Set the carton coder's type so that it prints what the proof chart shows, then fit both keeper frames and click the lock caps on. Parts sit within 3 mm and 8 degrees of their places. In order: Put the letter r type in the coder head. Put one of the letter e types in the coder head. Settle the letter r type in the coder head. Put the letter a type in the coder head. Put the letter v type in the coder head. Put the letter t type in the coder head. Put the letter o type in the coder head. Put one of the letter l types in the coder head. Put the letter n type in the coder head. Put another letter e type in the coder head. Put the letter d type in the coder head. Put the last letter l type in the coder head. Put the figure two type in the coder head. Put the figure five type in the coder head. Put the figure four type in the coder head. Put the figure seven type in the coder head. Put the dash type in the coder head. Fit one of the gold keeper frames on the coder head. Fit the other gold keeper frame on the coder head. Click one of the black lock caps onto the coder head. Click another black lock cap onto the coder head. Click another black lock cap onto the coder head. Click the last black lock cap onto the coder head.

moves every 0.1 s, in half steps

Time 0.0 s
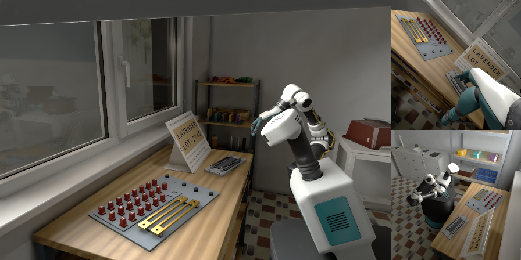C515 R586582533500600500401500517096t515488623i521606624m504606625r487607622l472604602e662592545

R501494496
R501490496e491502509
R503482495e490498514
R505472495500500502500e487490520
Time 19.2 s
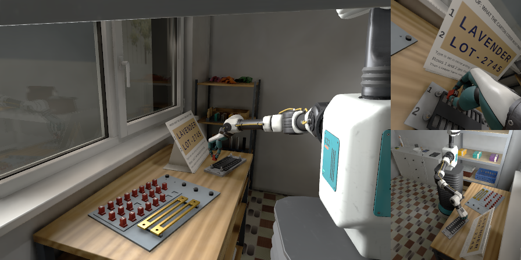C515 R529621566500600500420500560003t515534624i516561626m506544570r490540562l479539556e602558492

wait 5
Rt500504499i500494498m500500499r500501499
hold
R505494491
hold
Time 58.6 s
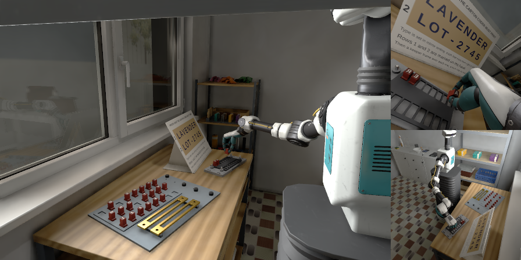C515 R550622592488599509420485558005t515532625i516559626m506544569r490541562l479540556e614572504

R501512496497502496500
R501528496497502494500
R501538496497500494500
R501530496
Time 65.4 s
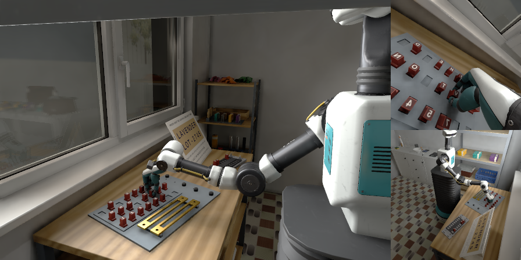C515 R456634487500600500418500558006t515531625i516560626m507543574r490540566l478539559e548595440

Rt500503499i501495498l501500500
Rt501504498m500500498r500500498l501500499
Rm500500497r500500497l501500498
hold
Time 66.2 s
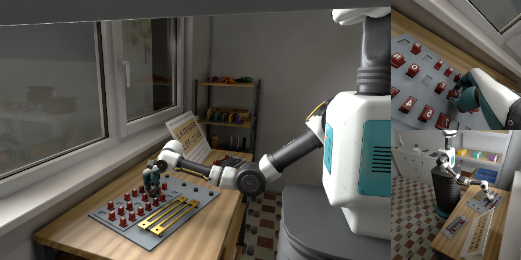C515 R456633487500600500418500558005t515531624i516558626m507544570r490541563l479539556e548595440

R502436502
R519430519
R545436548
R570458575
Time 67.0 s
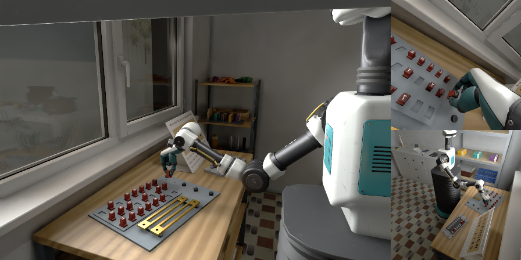C515 R475619508500600500418500558005t515531624i516558626m507544570r490541562l479539556e558599456

R586494593500502500500
R587492594
R587494594
R585492595
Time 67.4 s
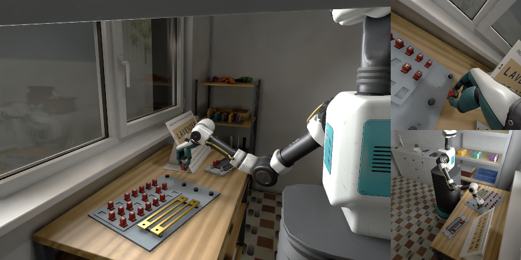C515 R489619524500600500419500558005t515531624i516558626m507544570r490541562l479539556e573600472

R584494593
R587492594502502500500
R586494593
R584492593
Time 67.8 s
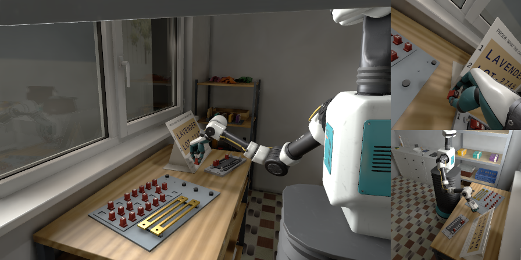C515 R506618544500600500419500559005t515531624i516558626m507544570r490541562l479539556e589595486

R584494593
R584494593500502500500
R587494594t501504499i500496499r500500499l500501499
R586492593
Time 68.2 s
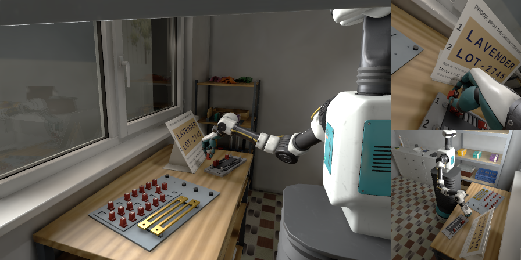C515 R522618561500600500419500559005t515531624i516558626m507544570r490541562l479539556e602586496

R586492593
R584492591
R582494591
R572498580
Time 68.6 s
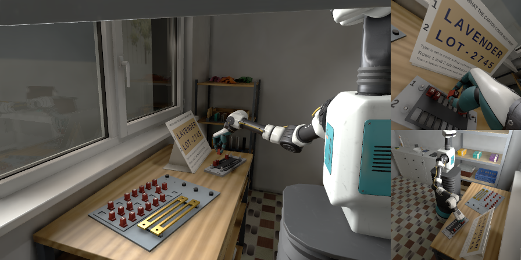C515 R538618579500600500420500559005t516531624i516559626m507544570r490541562l478540555e607577502

R557504560
R537512535
R520518515
R508518501
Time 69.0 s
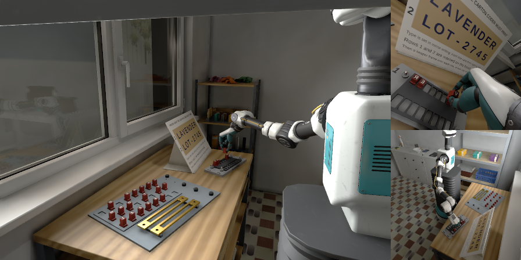C515 R546620588500600500420500559005t516531624i516559626m507544570r490541562l478540555e603573504

R501512496
R501504496
R501500496
hold
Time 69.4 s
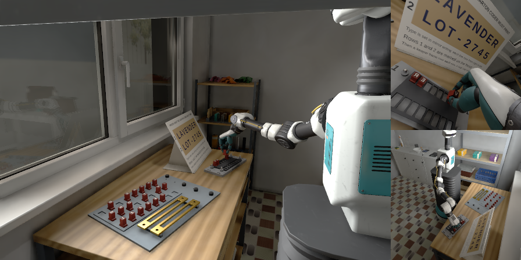C515 R546622589500600500420500559005t516531624i516559626m507544570r490541562l478540555e602574503

hold
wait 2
R503494492
hold
hold
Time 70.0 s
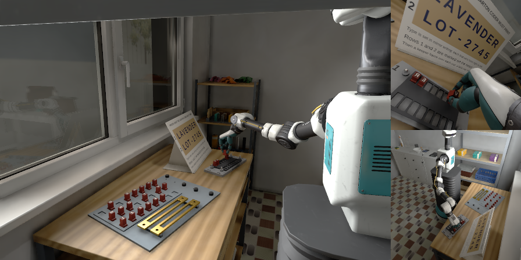C515 R546622588500600500420500559005t516531624i516559626m507544570r490541562l478540555e603574503

hold
hold
R501512496
R501528496
R501536496
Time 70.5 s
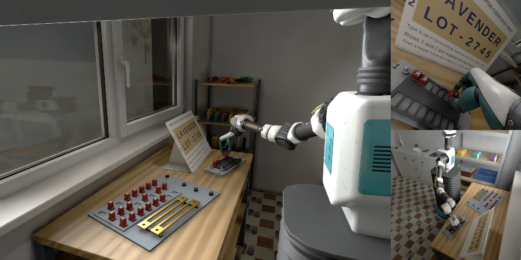C515 R546626588500600500420500559005t516531624i516559626m507544570r490541562l478540555e602575503

R501528496
R501520496
R503512495
R501508496
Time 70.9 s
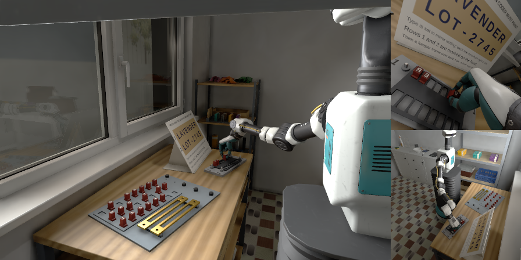C515 R546630588500600500420500559005t516531624i516559626m507544570r490541562l478540555e599576502

R501506494
R501504494
R501500496
hold
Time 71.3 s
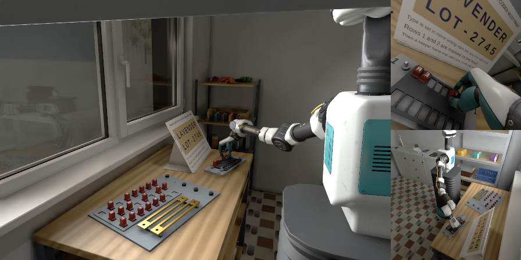C515 R546632588500600500420500559005t516531624i516559626m507544570r490541562l478540555e598576502

hold
hold
R503496493t500503500i500497499
R503494493500500502500t500501500i500499500
Rt500499500i500501500
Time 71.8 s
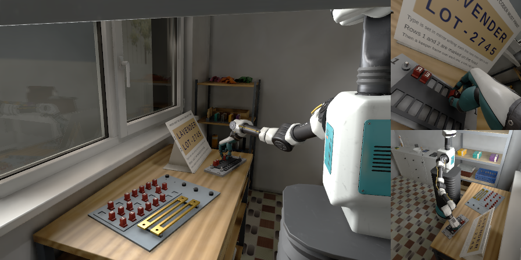C515 R546632588500600500420500559006t515531624i516559626m507544570r490541562l478540555e599576502

R501490496t500496500i499503500
R501480496t500494500i499505500
R499464494t500489500i499515499m500500502r500500502l500500502
R491450481t500493500i500512500l500499503
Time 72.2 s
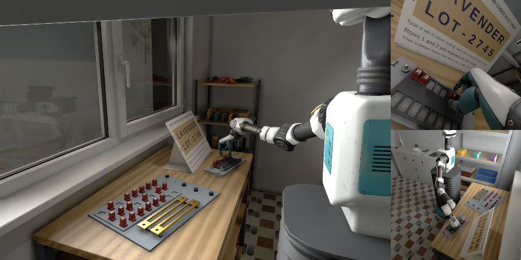C515 R545628588500600500420500559018t515523624i515568626m507544570r490541563l478540556e600576502

R474444461m500500502
R450456435i500501500m500500502r500500502l501499502
R431476413m500500503r500500502
R419490401
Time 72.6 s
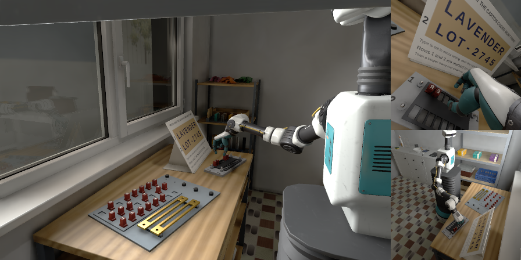C515 R536622576500600501420499559022t515521624i515572626m507543573r490541565l479539559e607579501

R414494397l500500501
R414496397
R416498397
R416496397500498500500r500499501
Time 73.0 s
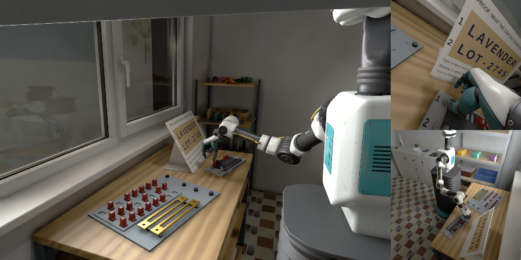C515 R519622558499600500420499560022t515521624i515572626m507543574r490541565l479539560e602588495

R415496399
R415494399
R417496399
R416496397
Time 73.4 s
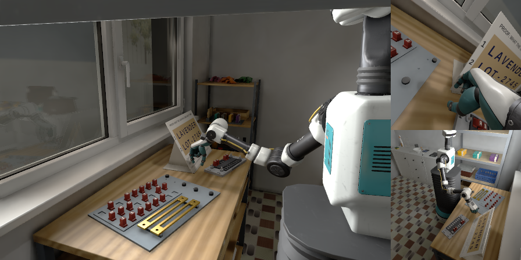C515 R503622539499600501419499559022t515521624i515572626m507543574r490540566l479539560e589597484

R414496397
R415498399500498498500
R417496399
R417496399
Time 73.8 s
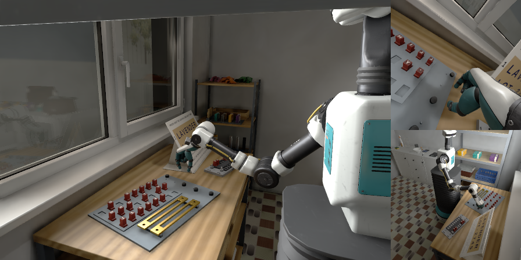C515 R487622521500600500419500558022t515521624i515572626m507543574r490540566l479539560e572602469

R417496399
R414498397
R417496399
R416496397
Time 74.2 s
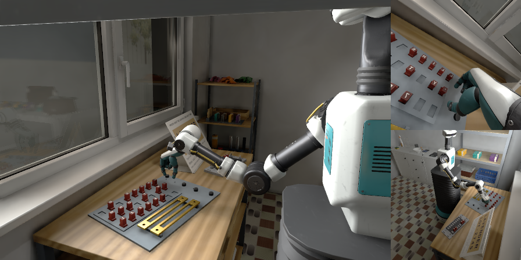C515 R471622502500600500419500558022t515521624i515572626m507543574r490540566l479539560e558600453

R417496399500498502500
R417498399
R419498405
R434502419500500500500
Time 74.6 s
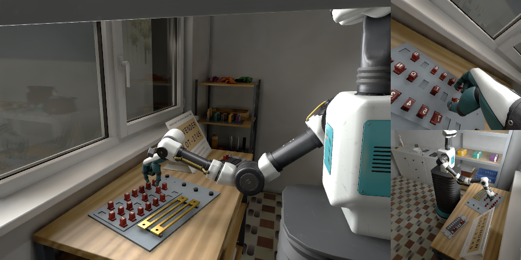C515 R455622485500600500418500558022t515521624i515572626m507544574r490540566l479539560e547594440

R451508438
R475516465
R489520483
R499518496
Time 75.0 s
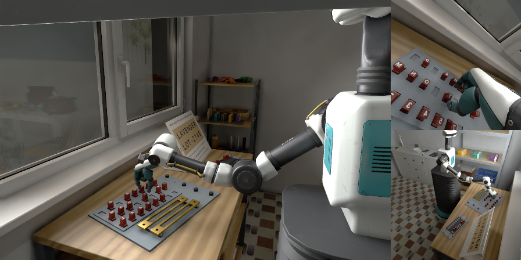C515 R450625479500600500418500558022t515521624i515572626m507544574r490540566l479539560e543590435

R502512498
R502504500
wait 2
R502496498
hold
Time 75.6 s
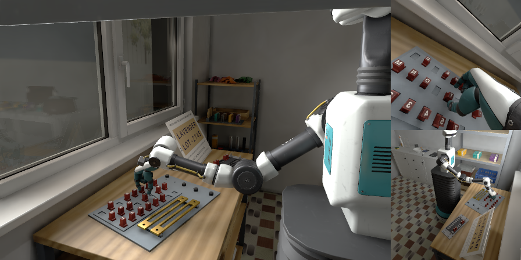C515 R450627479500600500418500558022t515521624i515572626m507544574r490540566l479539560e544591435

hold
hold
R500496500
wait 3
R502516498t500505500i500494500
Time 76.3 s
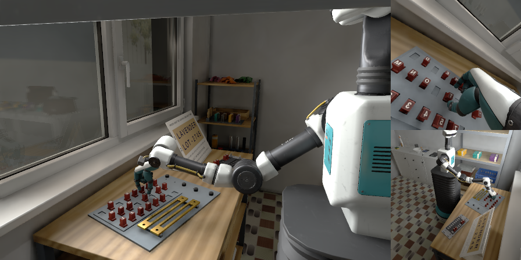C515 R450627479500600500418500558022t515521624i515572626m507544574r490540566l479539560e544591435

R502532498
R504540497t500505500i500494500
R502524498t500504500i500494500
R502512498t500504500i501494500
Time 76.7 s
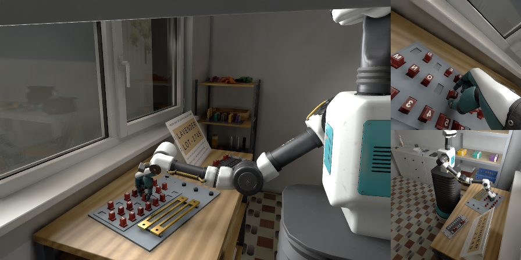C515 R450633479500600500418500558012t515527624i515565626m507544574r490540566l479539560e544592435

Rt500504500i501494500
Rt500504500i501494500
Rt499504500i500494500
Rt499504500i500494500
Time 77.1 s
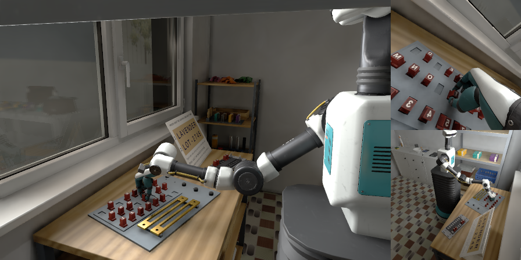C515 R450634479500600500418500558006t515530625i516559626m507544574r490540566l479539560e544592436

Rt500502499i500497499
Rt501504499i501496498m500500498r500501498l500500498
Rm500500497r500500497
Rl501500497
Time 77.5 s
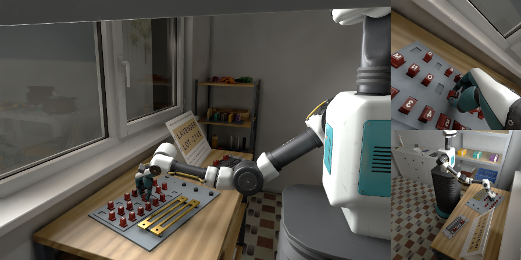C515 R450634479500600500418500558005t515530624i516558625m507544572r490540564l478539558e544592436

R502490498m500500497r500500497l501501498
R502478498
R502458500
R504436501
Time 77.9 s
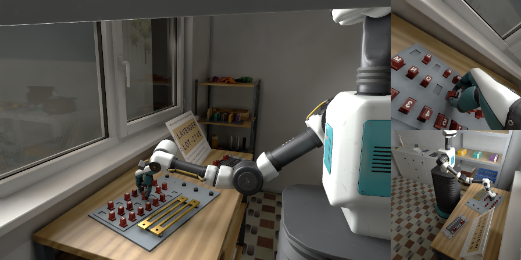C515 R450629479500600500418500558006t515530625i516558625m507544570r490540562l479540556e544592435

R519428519
R544436550
R566458579
R578478594
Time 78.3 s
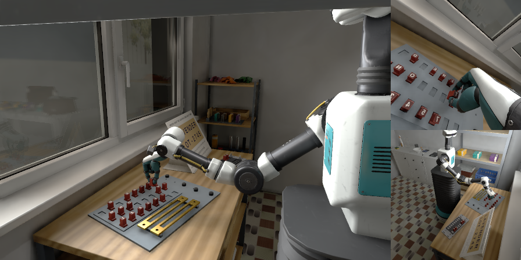C515 R459620489500600500418500558005t515530625i516558625m507544570r490540562l479540556e546593440

R581490597
R581494597
R581492597
R583494595
